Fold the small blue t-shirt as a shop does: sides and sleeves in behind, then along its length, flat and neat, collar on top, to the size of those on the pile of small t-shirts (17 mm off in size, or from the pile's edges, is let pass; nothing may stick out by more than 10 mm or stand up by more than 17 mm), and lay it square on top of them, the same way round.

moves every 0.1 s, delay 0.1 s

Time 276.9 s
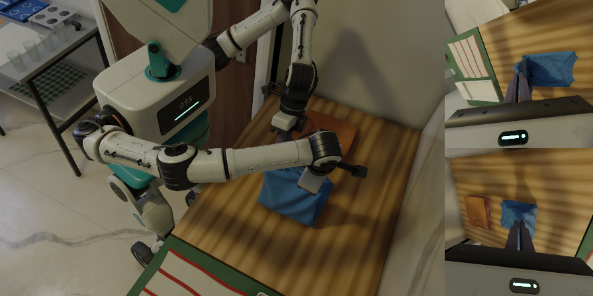C550 R560702389516593533448536423006e475650363 L536703405486594470553533578004e553626499

R507502508503500498500 L506501507497500502500
R505501505 L504501505
hold
hold
R500500500
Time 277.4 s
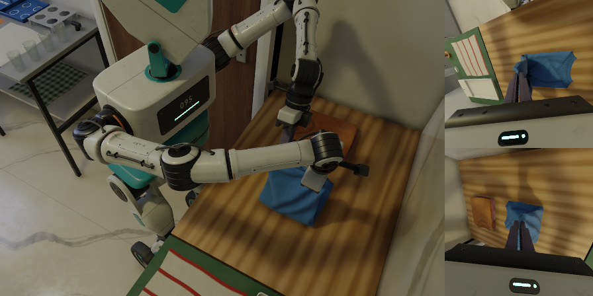C550 R563703392519591537449541424006e476651364 L539703408484593466552537577004e555630505

hold
hold
Re500496501 L500500500
Re500495500 Le500496501
Re500495498 L500501500e501493500
R500502500e500494496 L500501500499500500500e502491500
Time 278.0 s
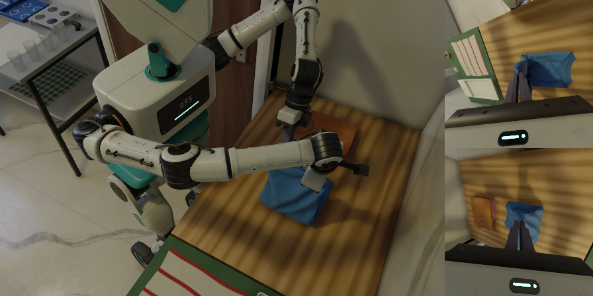C550 R563702392519591536449541424006e476650364 L539703408484593466552537577004e555629505

Re500492496 Le503490499
Re499490495 Le504488498
Re499490495 Le504487496
Re500490496 Le504486496
R500500500e500489496 Le504486496
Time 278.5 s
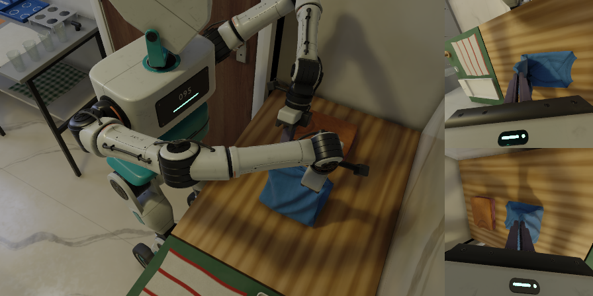C550 R563703392519591537449541424006e476645362 L539703408484593466552538577004e556623504

Re500489497 Le504486495
Re500490497 L500500500e503487496
Re500492498 Le503489496
Re500494498 L500499500e502491497
R500499500e500495499 Le501493498
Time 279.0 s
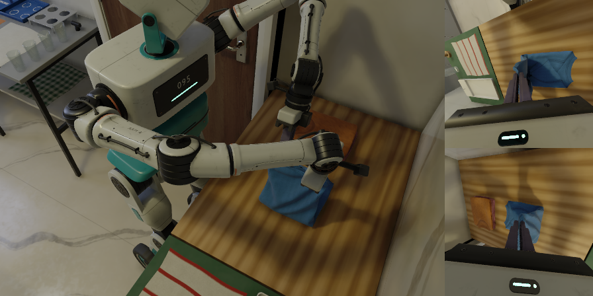C550 R563703392518591537449541424006e476640361 L539703408484593466552537577004e558615501

Re500497499
hold
hold
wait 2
R500499499
R499499498 B500500501
